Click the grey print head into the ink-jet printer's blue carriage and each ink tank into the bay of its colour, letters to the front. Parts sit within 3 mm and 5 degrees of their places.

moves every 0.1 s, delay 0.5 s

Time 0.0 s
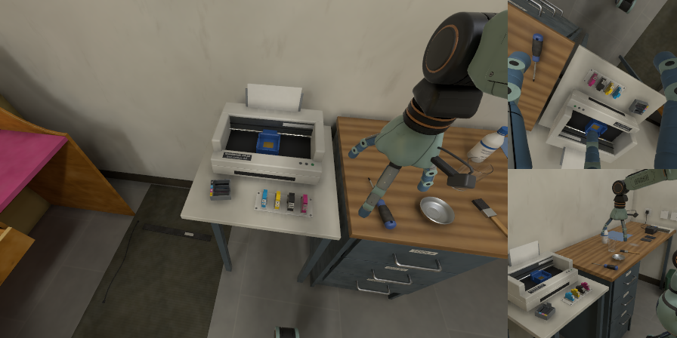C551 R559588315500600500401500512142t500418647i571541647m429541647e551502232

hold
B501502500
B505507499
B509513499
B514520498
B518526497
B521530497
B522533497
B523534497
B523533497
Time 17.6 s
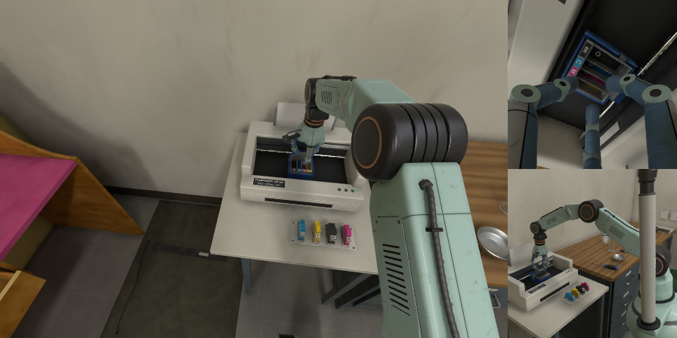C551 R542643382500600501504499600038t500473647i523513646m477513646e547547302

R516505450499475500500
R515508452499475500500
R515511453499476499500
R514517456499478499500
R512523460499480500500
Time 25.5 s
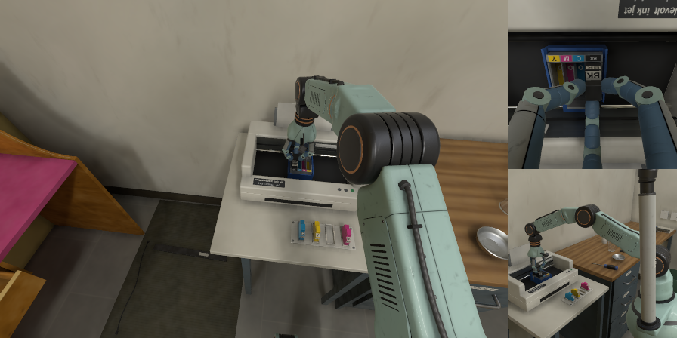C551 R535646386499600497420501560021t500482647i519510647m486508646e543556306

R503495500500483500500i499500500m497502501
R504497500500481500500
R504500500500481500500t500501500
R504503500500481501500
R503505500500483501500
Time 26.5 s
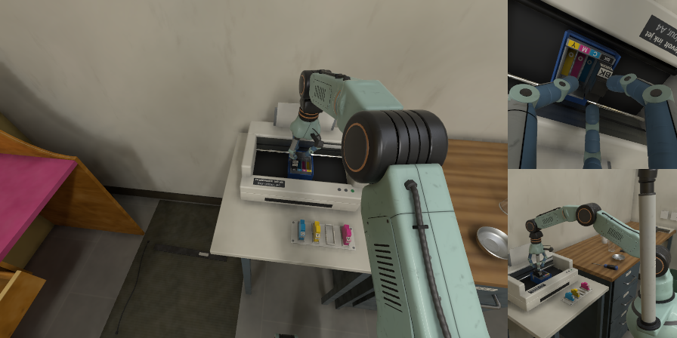C551 R537643386499600496401499514038t500473646i524514647m477513647e545555306

R500512499
R500514499500500499500
R500515499
R500514499501500499500i500500501
R500510499i500500501
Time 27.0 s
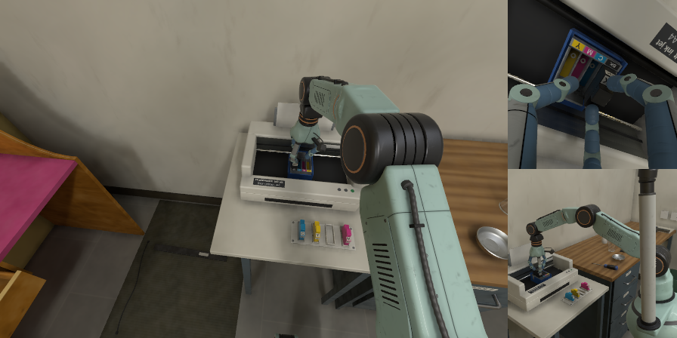C551 R538648387499600497401499512038t500473646i523513646m476513647e545557307

R500510499500500499500m498502502
Rm498502502
Ri500501502m497502502
R501510499
R501509499m497503503
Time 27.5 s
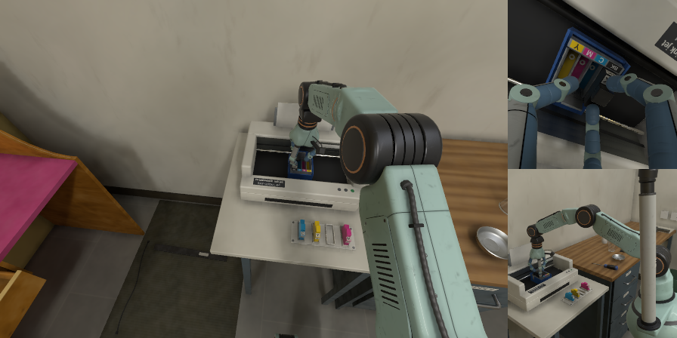C551 R537650387499600499401499512037t500473646i523513646m478513645e545557307

R501507499m497503503
R501504500i501501502m497503503
R500497500
R500490499m496502502
R500483493500502500500i500499500
R500481484500504500500i500499499m501499499
R499484472500508500500
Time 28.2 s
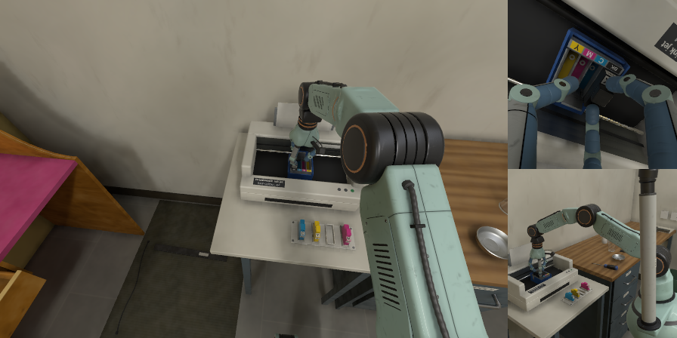C551 R538650387499600499401499512037t500473646i523514647m478513646e545556307

R499489461500511500500
R499495454500512500500m501499499
R499499451500513500500
R499502450499514500500
R499505450499514500500
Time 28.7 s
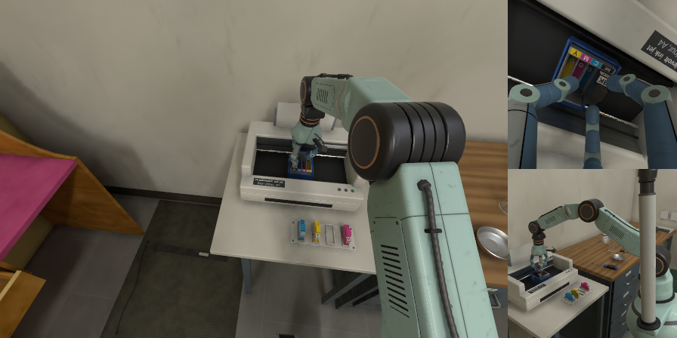C551 R537642380499600499402499518039t500473646i523514647m476515648e545545301

R499509451499513500500
R499513452499513499500
R500518456499512499500
R500523462500510500500
R500527471500507500500
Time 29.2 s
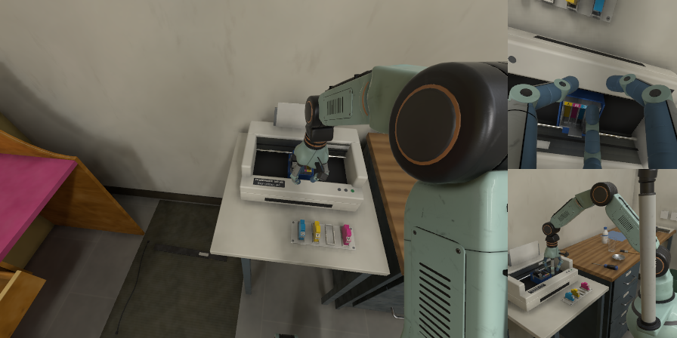C551 R537642354499600500409499542038t500473646i524514647m477514647e546527285

R500526482499505500500
R499519492
R500511497
R500505499
hold
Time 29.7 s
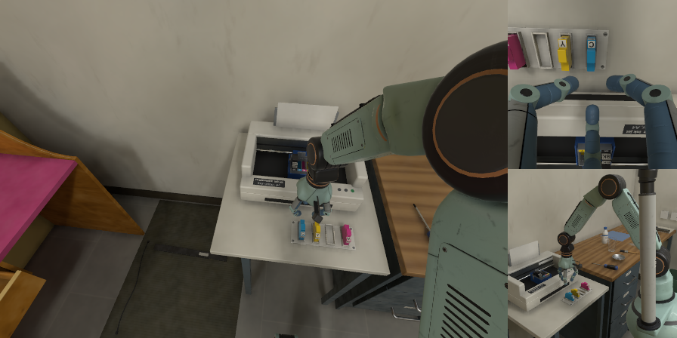C551 R537653332500600501419499559038t500473646i524514647m477514647e546522279

hold
hold
R500503501
R500508501
R500513501500499500500
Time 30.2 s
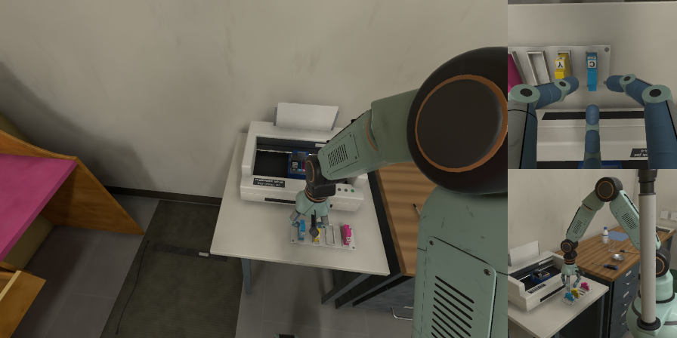C551 R537659329500600500421500561038t500473646i524514647m477514647e545524282

R500516500
R500515500
R500513500t500504500i495497500m504497500
R500510500
R501507500t500505500i495497500m504497500
Rt500504500i495497500m505498500
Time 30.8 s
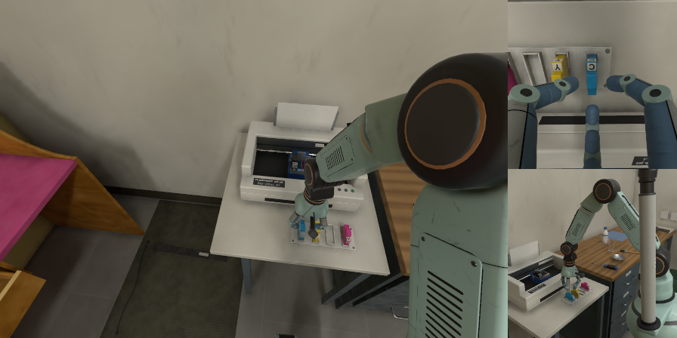C551 R537665330500600500420500560038t500473646i524514647m477514647e545527286

Rt500504500i495497500m505498500
Rt500504500i495497500m505498500
Rt500504500i495497499m505497500
Rt500504500i495497499m504497500
Rt500502500i497498500m505497500
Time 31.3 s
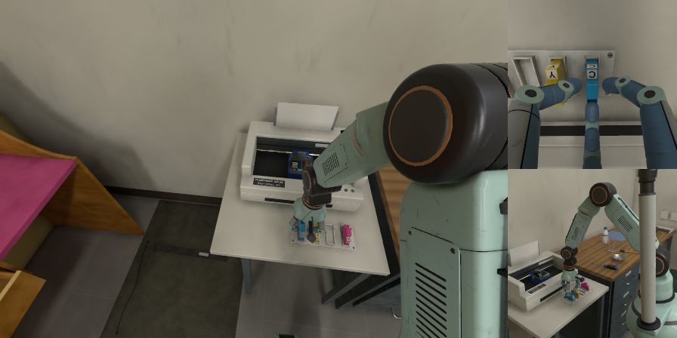C551 R537668330500600500420500560025t500480646i517510647m482510647e545530289

Ri497499498m502498498
Rt500505498i493496496m506496496
Rt500508496i490494494m509495494
Rt500506497i493495496m508496496
hold
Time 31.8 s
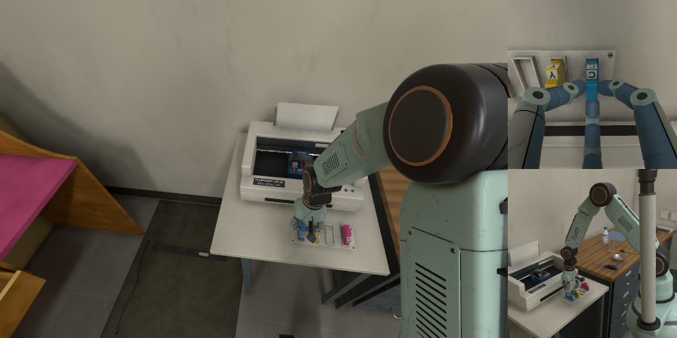C551 R537668330500600500420500560015t500483647i513507647m487508648e545530289

R500497500
R500492500m506497497
R500482501
R500472503
R500463508
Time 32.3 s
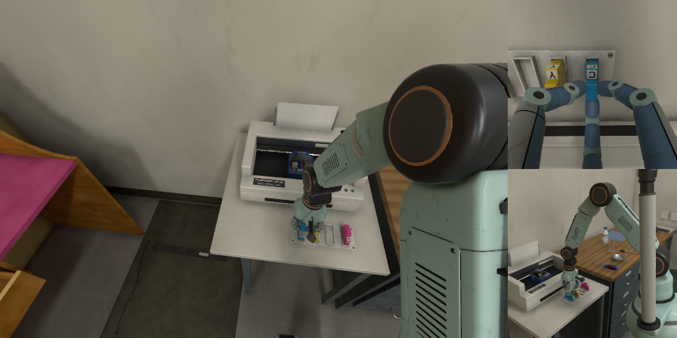C551 R537668330500600500420500560013t500484646i512507646m488507646e545530289

R500458514
R500457523500499500500
R501460531t500507497i491494495m508496496
R501466538t500508496i490494494m509495495
R502473544i490493494
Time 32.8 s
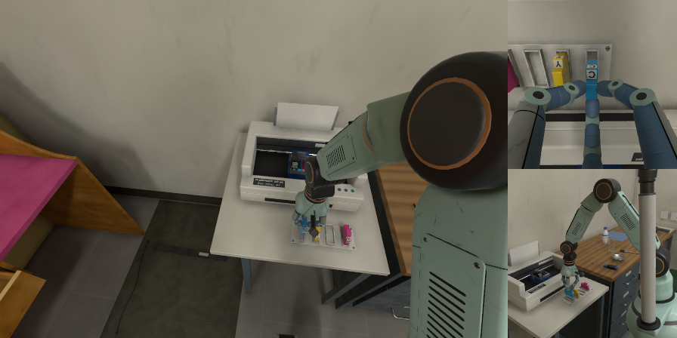C551 R537654332500600500420500560013t500484646i512507646m488507646e545523282

R502479548t500508496
R502485550500500499500
R501491551
R501497551500499500500
R502504549
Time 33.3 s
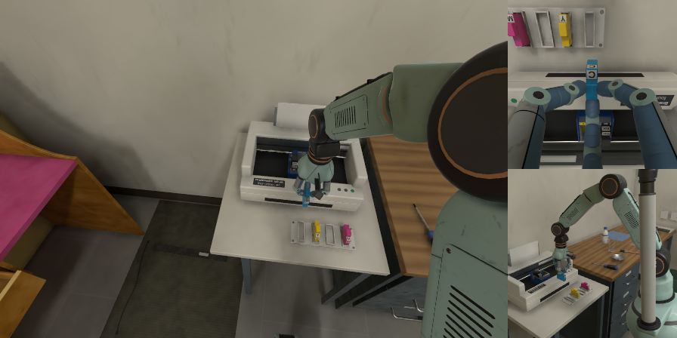C551 R537636349500600500420500559013t500484646i512507646m488507646e546522280

R502511544
R501517531
R501519518
R501515508
R500510502
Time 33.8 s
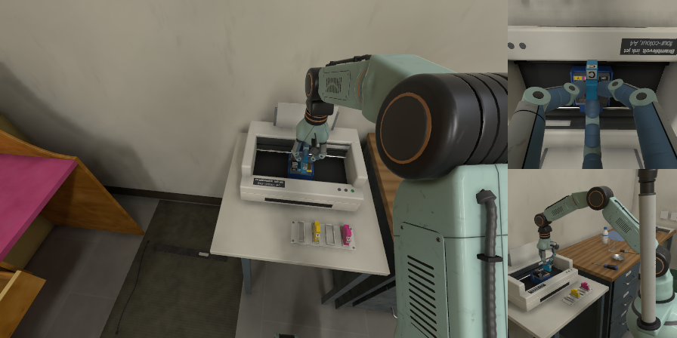C551 R538632376500600498419501559013t500484646i512507646m488507646e545539296

hold
hold
hold
R500501501500500499500
R500503503
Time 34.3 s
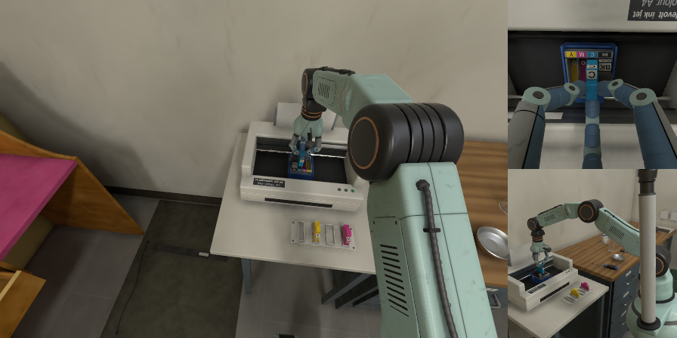C551 R539641385500600499419501559013t500484646i512507646m488507646e545551304

R500504504
R501504503
R501505501
R500506500
R500506500
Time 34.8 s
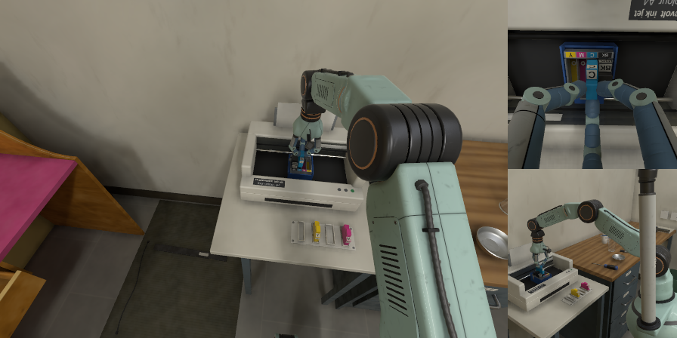C551 R539641386501600499419501559013t500484646i512507646m488507646e545551304

R500506500
R500506500
R500505500
R500505500
R500505500
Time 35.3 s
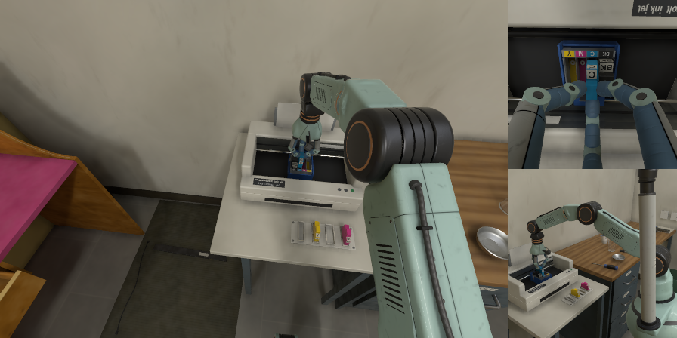C551 R539644386501600499419501559013t500484646i512507646m488507646e545553305

hold
hold
Ri491493495m507496497
Rt500504499i496497498m503498499
Rt500499500i501500500m499500500
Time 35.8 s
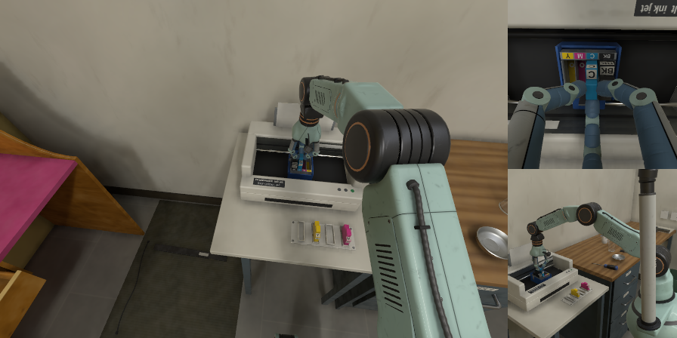C551 R539647386501600499419502559012t500484646i512506646m489507645e545554306

Rt500497500i502501500m498501500
Rt500496500i504502500m496502500
Ri503502500
hold
Rt500500499i503502500m498502500
hold
R500500500i502501501
R500498500t500498500i505503501m495503500
R500496500t500494501i509506501m492505501
